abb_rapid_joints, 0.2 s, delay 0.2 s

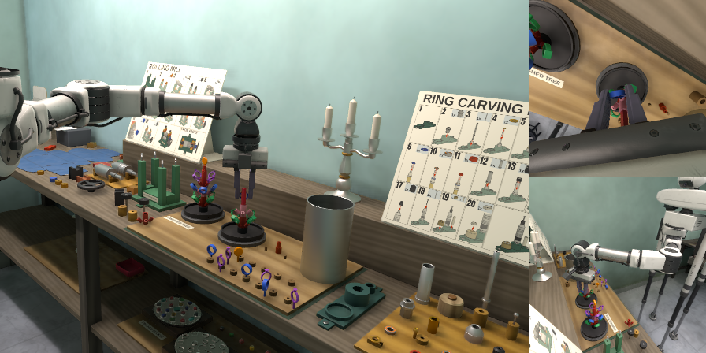R joints -36 94 90 83 86 89 98, 825 -57 114, 1 -1 -100, 58 -82 1, 23. Torso joints 679. Camera -34 -705 461, 80 54 -27, 58 -81 7
MoveAbsJ [-36.3,94.0,90.4,83.3,86.3,89.2,97.8], vmax, fine, tool0;
g_MoveTo 22.6;
Set_torso [679.2];

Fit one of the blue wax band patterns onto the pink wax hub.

MoveAbsJ [-36.2,93.8,90.6,83.8,86.5,89.0,97.2], vmax, fine, tool0;
g_MoveTo 21.5;
